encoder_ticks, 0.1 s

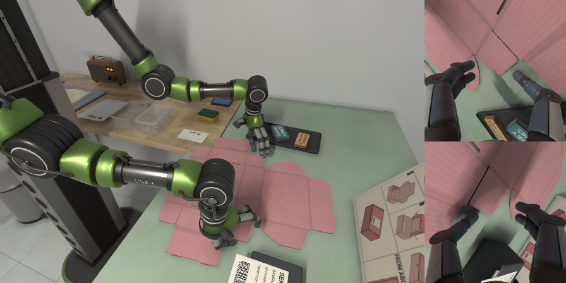R joints -17 32 54 -4 -90 -36, 662 4 36, 34 45 -82, 48 67 57, 64, tips 0 -38 145, 12 43 147, -12 43 147. L joints 20 21 71 -10 -96 -66, 599 361 34, 35 -34 -87, -61 62 -49, 66, tips 0 40 145, 12 -43 146, -12 -43 146. Torso joints 702. Base. Camera 762 -322 588, -38 71 -59, 90 44 -4
1849,2410,2657,2008,1029,1637,64,0,-38,145,12,43,147,-12,43,147,2271,2293,2851,1934,951,1301,66,0,40,145,12,-43,146,-12,-43,146,702,0,0,2048

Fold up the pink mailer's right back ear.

1849,2414,2637,2014,1048,1637,75,0,-50,146,12,43,147,-12,43,147,2272,2292,2839,1943,968,1303,74,0,48,146,12,-43,147,-12,-43,147,700,0,0,2048
